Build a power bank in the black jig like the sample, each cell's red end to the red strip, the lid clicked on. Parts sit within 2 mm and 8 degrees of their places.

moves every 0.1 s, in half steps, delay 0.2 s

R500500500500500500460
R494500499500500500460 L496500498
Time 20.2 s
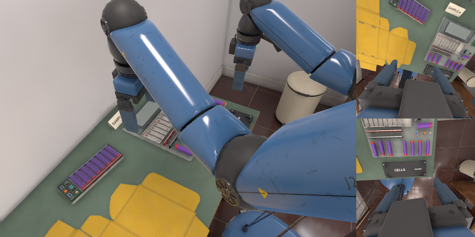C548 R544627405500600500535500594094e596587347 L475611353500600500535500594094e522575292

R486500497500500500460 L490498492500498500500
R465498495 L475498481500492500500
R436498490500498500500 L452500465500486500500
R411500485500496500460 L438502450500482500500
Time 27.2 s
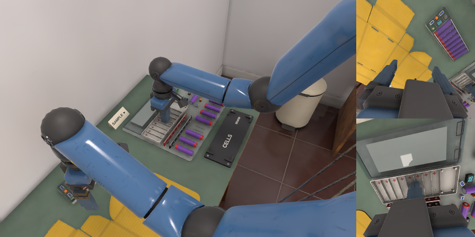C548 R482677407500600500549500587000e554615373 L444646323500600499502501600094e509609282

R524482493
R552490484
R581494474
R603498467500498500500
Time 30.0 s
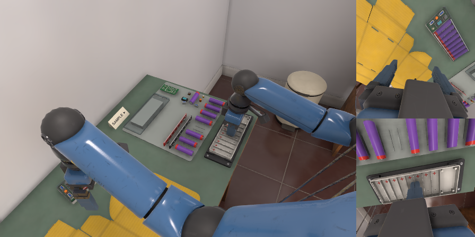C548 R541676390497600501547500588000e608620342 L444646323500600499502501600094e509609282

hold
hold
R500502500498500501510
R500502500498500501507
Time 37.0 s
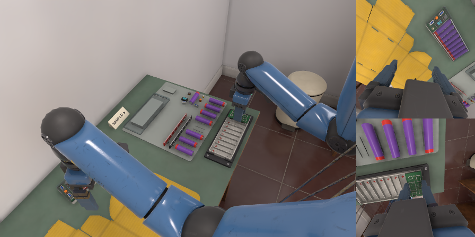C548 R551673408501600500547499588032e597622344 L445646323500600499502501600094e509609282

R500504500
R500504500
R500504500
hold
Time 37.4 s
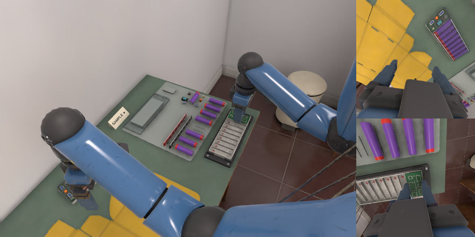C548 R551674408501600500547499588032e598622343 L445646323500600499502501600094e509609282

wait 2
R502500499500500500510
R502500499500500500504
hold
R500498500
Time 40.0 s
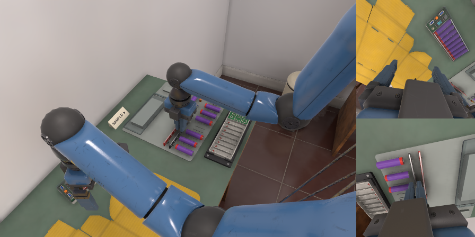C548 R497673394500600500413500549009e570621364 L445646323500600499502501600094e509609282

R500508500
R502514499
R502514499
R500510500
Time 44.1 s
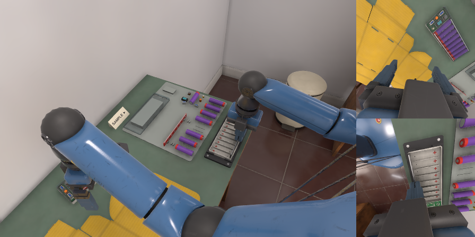C548 R546672381500600500412500547002e615617341 L445646323500600499502501600094e509609282

R500508500
R500504500
R500502500
hold
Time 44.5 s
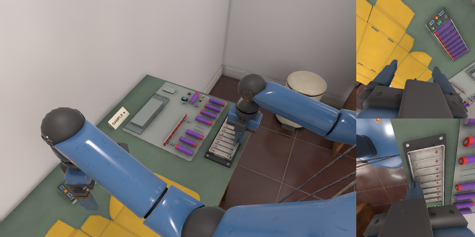C548 R546674381500600500412500547002e615617340 L445646323500600499502501600094e509609282

hold
R500502500500500500510
R500502500500500500506
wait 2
R500492500
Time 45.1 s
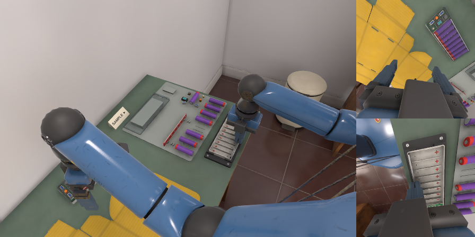C548 R546674381500600500412500547005e615617340 L445646323500600499502501600094e509609282

R500480500
R496476501
R488480503
R468488510499500498503
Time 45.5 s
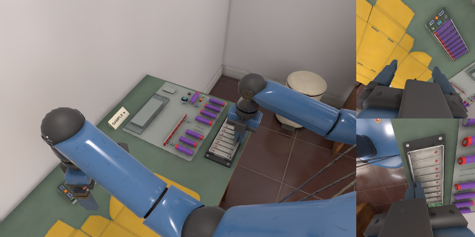C548 R546673381500600500412500547007e615617340 L445646323500600499502501600094e509609282

R437492518
R413496525500502500500
R399498529
R395500530
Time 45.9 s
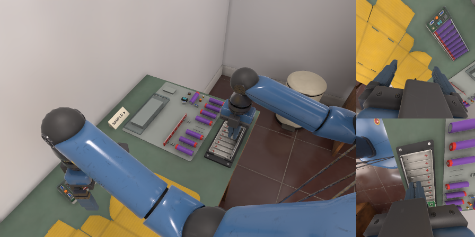C548 R539670383500600500412500547007e608620346 L445646323500600499502501600094e509609282

R395498530
R397500530500502500500
R399504529
R410506527
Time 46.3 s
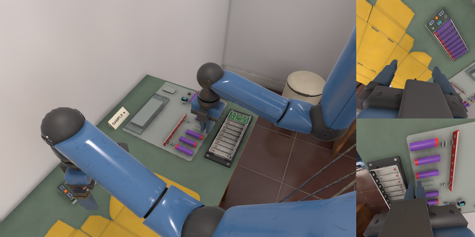C548 R515670390500600500412500548009e587623357 L444646323500600499502501600094e509609282

R426510523
R450510515501502502500
R473508506
R489504502
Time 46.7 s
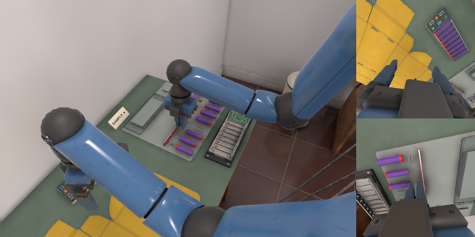C548 R496671396501600500413501549009e568620365 L444646323500600499502501600094e509609282

hold
hold
hold
hold
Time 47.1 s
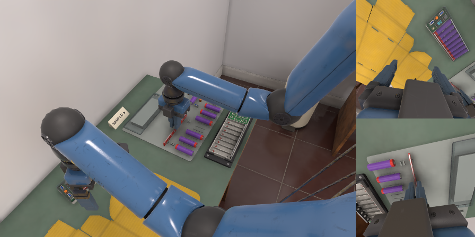C548 R492673397500600500413500550009e565619366 L445646323500600499502501600094e509609282

R502508499
R502516499
R502516499
R500510500
R500506500
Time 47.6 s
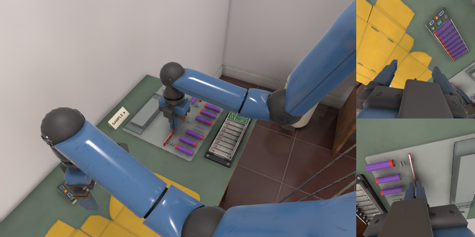C548 R492675396500600500413500550009e565620366 L445646323500600499502501600094e509609282

R500502500498500501491
hold
hold
hold
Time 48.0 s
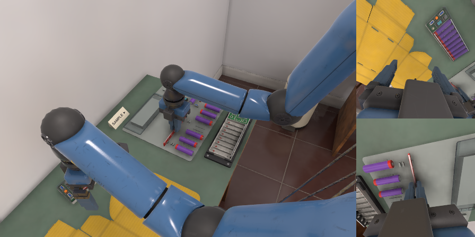C548 R492676396500600500413500550009e566620366 L444646323500600499502501600094e509609282

hold
hold
R500498500
R500492500
R500482500
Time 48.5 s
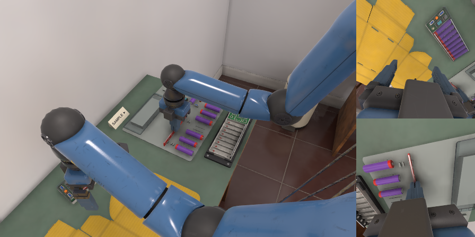C548 R492676396500600500413500550002e566620366 L445646323500600499502501600094e509609282

R500472500
R502466499
R511472498
R526480495
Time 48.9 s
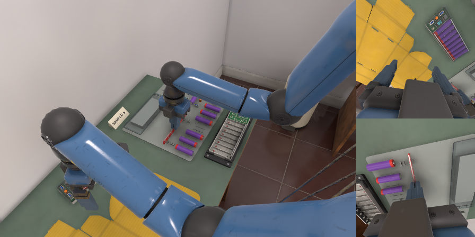C548 R492673396500600500413500550002e565620366 L445646323500600499502501600094e509609282

R562488488500498500500
R596494481
R618498479502498499500
R621502476
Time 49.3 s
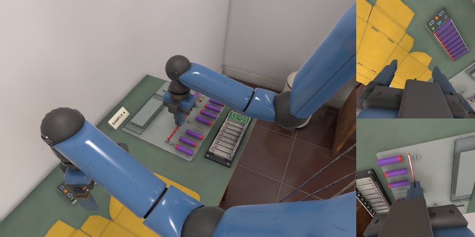C548 R498668395500600500413500549002e571621364 L444646323500600499502501600094e509609282

R606506479499498498500
R581508484
R548508492
R522506497
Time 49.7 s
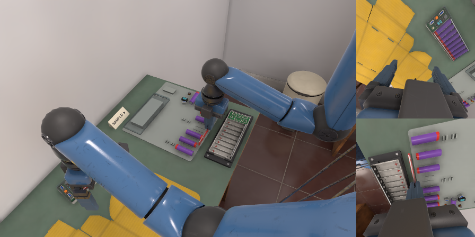C548 R524668390500600500412500548002e593623354 L445646323500600499502501600094e509609282

R508504497
R502502499
hold
hold
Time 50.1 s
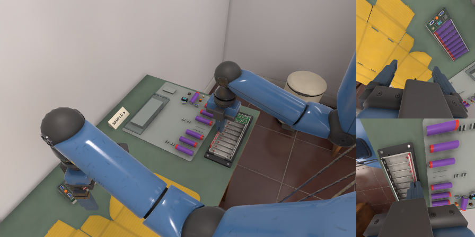C548 R531669389500600500412500548002e599622350 L444646323500600499502501600094e509609282

R498508501500498500500
R498516501
R500516500
R502514499
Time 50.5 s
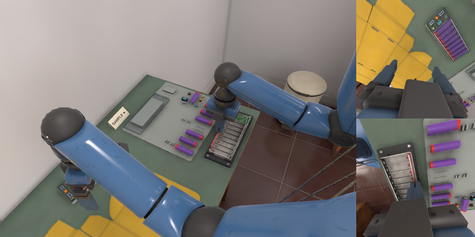C548 R530671389500600500412501547002e599622350 L445646323500600499502501600094e509609282

R500512500
R500510500
R500506500
R500504500
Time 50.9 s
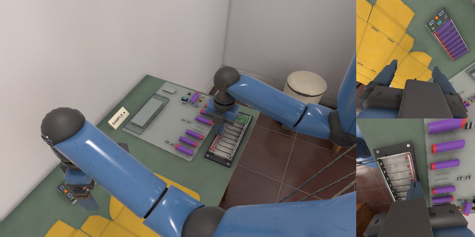C548 R530674389500600500412501547002e599622350 L445646323500600499502501600094e509609282

hold
hold
hold
hold
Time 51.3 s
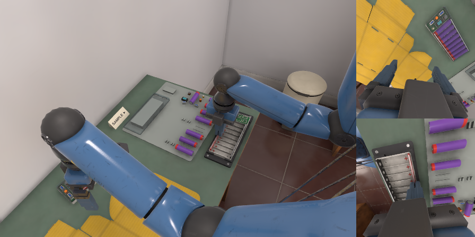C548 R530675389500600499412501547002e599622350 L445646323500600499502501600094e509609282

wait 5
R500500500500500500510
R500500500500500500506
hold
hold
hold
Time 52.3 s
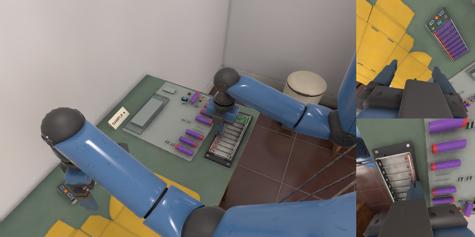C548 R530675389500600499412501547002e599622350 L445646323500600499502501600094e509609282

R502492499
R502480499
R499476506500504500500
R494482513500512500540
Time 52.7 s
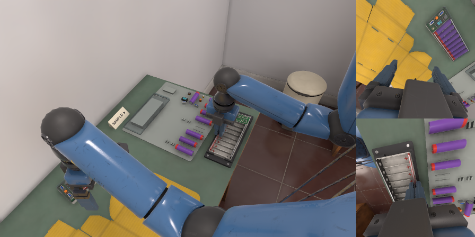C548 R530674389500600499412501547007e599622350 L445646323500600499502501600094e509609282

R486488533500530500540
R476492557500554500540
R467494577500572500540
R464498589502582499540
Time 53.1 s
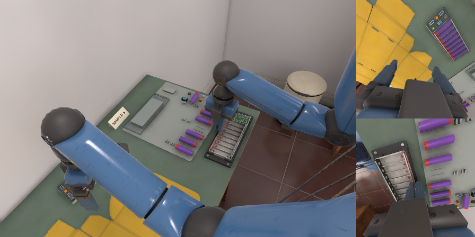C548 R529670393500600500418500557007e596622351 L445646323500600499502501600094e509609282

R461500593502586499540
R461498593500586500538
R463500592501586502500
R462504591503584501500
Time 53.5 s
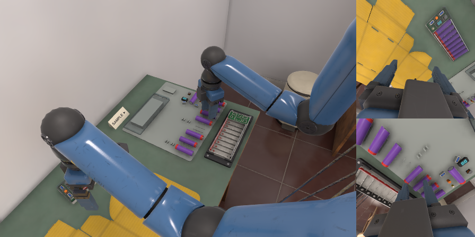C548 R521670412500600500465500594047e582623362 L444646323500600499502501600094e509609282

R467506580502574499500
R474508566500560500500
R483510543501542502500
R490508521501522502500
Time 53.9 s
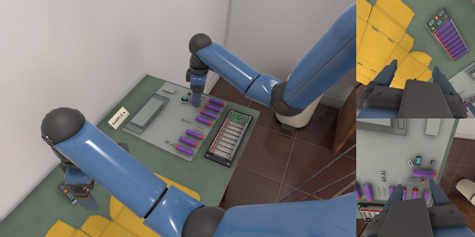C548 R513671431500600500526500596070e569619375 L445646323500600499502501600094e509609282

R497504507500508500500
hold
hold
R500500500
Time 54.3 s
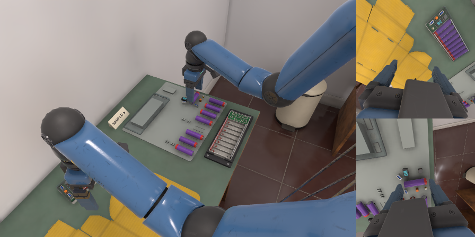C548 R510673438500600500546500589070e565617380 L445646323500600499502501600094e509609282

R499504498
R499508498
R501510497
R502508499
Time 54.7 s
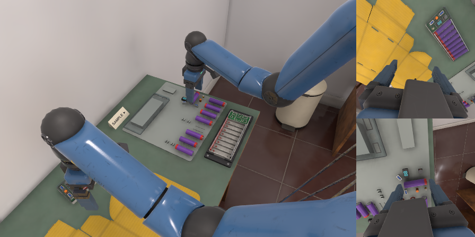C548 R510673437500600500546500589070e565617380 L445646323500600499502501600094e509609282

R500506500
R500506500503500501488
hold
R500500500500500500500
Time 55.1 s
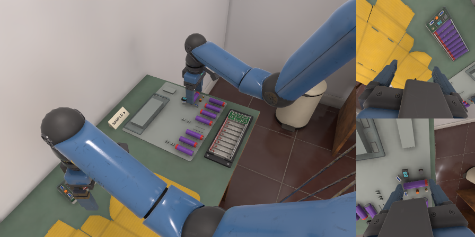C548 R510675437500600500546500589070e566617380 L445646323500600499502501600094e509609282

hold
R500498500
R502492499
R502482499500500500493
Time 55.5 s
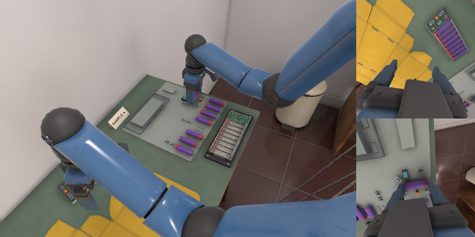C548 R510675437500600501546499589063e566617380 L445646323500600499502501600094e509609282

R500472500500500500504
R499466498
R503470491500494500500
R507480478500486500500
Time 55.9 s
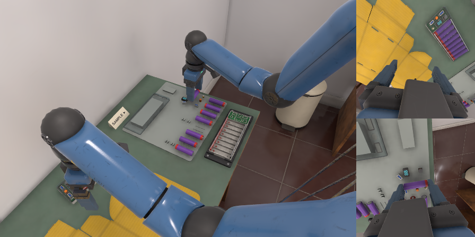C548 R510671437500600501546499589063e566617380 L445646323500600499502501600094e509609282

R514488449500468500500
R523492422500450500500
R529496403499438498500
R531500392499430498500
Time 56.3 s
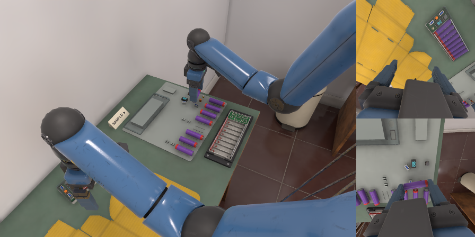C548 R512667429500600501529499596063e569619376 L444646323500600499502501600094e509609282

R532500390500428500500
R531500392500428500500
R531502392499430498500
R531502392497430499500
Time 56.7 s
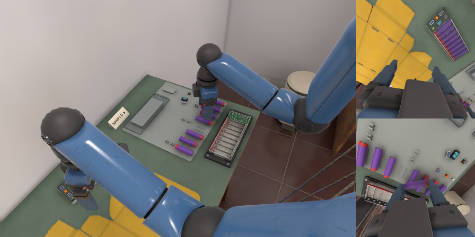C548 R519666406500600501476499597063e582623361 L445646323500600499502501600094e509609282

R531502392497430499500
R530506398500432500500
R524508414500442500500
R519508435497456499500
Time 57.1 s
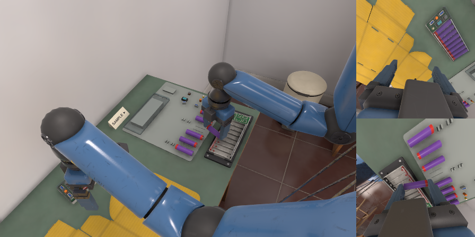C548 R526667382500600501429499571063e597622352 L445646323500600499502501600094e509609282

R511508459497474499500
R504506481498488501500
R500504493500496500500
R499502498
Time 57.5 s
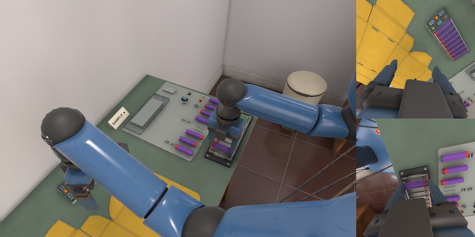C548 R530669370500600501412500548063e607621352 L445646323500600499502501600094e509609282

hold
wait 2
R500502500
R500506500
R500512500
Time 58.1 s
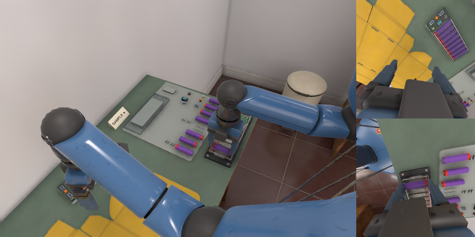C548 R530669369500600501412500547063e607621352 L445646323500600499502501600094e509609282

R500516500
R500516500
R500510500
R500506500
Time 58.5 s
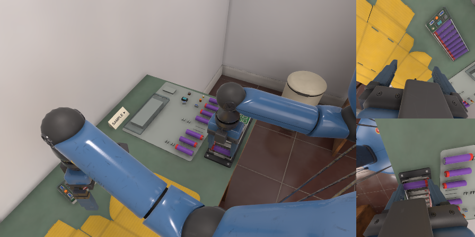C548 R530672369500600501412500547063e608621352 L445646323500600499502501600094e509609282

hold
hold
R500500500500500500510
R500500500500500500504
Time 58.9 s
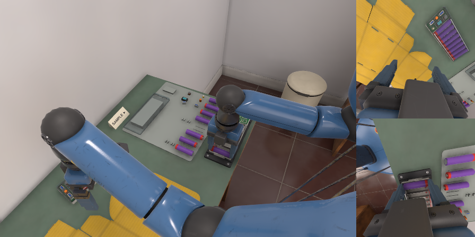C548 R530673369500600501412500547063e608621352 L445646323500600499502501600094e509609282

hold
hold
hold
hold
R500498500
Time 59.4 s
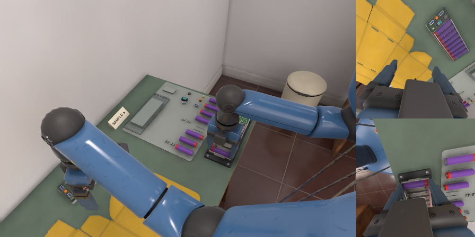C548 R530673369500600500412500547067e608621352 L445646323500600499502501600094e509609282

R500488500
R500476500
R498476508500502500500
R496484522500504500460
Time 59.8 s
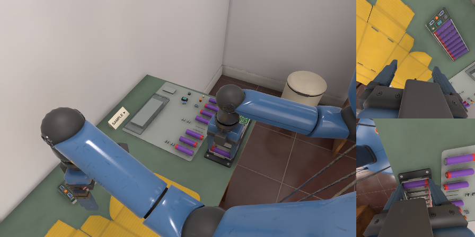C548 R530672369500600501412500547067e608621352 L445646323500600499502501600094e509609282

R494490552500512500460
R490494582500518500460
R486498601500522500500
R484498609500524500500
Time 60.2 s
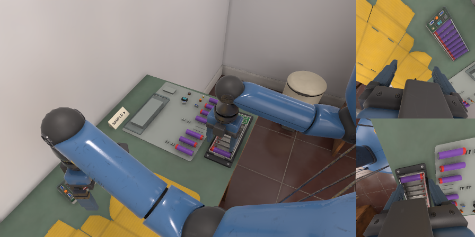C548 R529668375500600500414500551067e604621351 L445646323500600499502501600094e509609282

R483498615502526499460
R484500617502526499470
R485500614503524501500
R483500615503526501500
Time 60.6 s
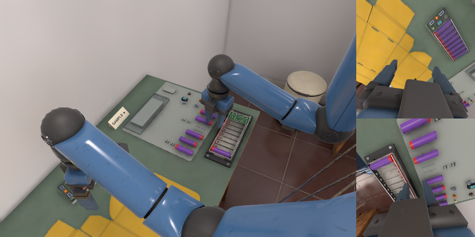C548 R526668399500600499425500566029e591623355 L445646323500600499502501600094e509609282

R485504614502526499500
R486508608500524500500
R488512590500520500500
R489516570503516501500
